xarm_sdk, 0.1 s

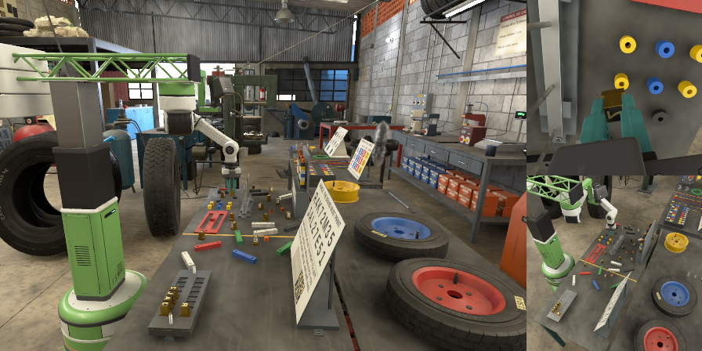R 489 331 90, 0 0 -100, -95 -31 0, 17. Base. Camera 742 -1265 588, -5 97 -25, 100 5 1
arm.set_servo_cartesian([489.4, 331.0, 90.3, -179.8, 0.2, -71.6])
arm.set_gripper_position(157)
base.move(0.0, 0.0, 0.0)

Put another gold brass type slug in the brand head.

arm.set_servo_cartesian([506.5, 266.3, 97.0, -179.8, 0.2, -73.1])
arm.set_gripper_position(4)
